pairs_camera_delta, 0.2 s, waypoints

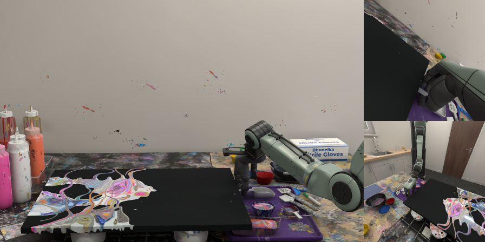R 203 222 1723, 0 95 31, -5 -31 95, 23, tips 20 35 149, 31 77 150, 9 77 150, -13 48 79. Camera 672, 0 -97 -24

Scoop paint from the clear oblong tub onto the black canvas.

position x=+0 y=+2 z=+0 rotation rx=+0.0 ry=+0.0 rz=+0.0 thumb thumb_x=+0 thumb_y=+0 thumb_z=+0 index index_x=+0 index_y=+0 index_z=+0 middle middle_x=+0 middle_y=+0 middle_z=+0 ring ring_x=+0 ring_y=+0 ring_z=+0
